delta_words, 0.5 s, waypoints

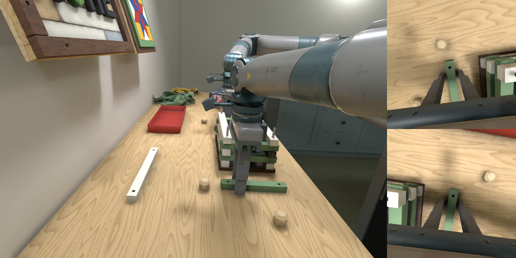R 141 312 855, -4 100 0, 4 0 100, 40. L 120 311 456, 0 100 0, 5 0 100, 40. Base. Camera 1127, 1 35 94, 100 -3 0

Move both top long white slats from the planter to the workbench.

R left 2 up 96 near 9 tipnear 1 cw 32 tipright 2 L right 8 up 96 away 10 cw 31 B500500500
